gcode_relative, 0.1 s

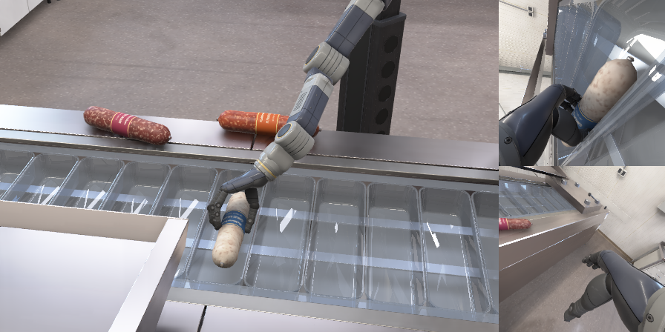R 428 -318 1147, 9 13 -99, 91 -42 3, 96, tips 15 -12 123, 21 106 124, 4 106 125, -13 107 122, -28 104 102. L 723 420 860, 44 38 -82, -71 70 -5, 51, tips 14 -15 125, 21 -80 125, 4 -81 126, -13 -75 122, -28 -77 109. Camera 1351 1361 1811, -48 -67 -57, -81 59 -1

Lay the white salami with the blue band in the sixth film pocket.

T2 G91 G1 X-0.1 Y0.1 Z0.9 A0.0 B0.0 C0.0 S55.2
T2 M100 (thumb) 0.1 1.4 -0.4
T2 M100 (index) 0.0 -1.8 -0.1
T2 M100 (middle) -0.1 -1.7 -0.3
T2 M100 (ring) 0.0 -1.5 0.0
T2 M100 (little) 0.0 -1.6 0.0
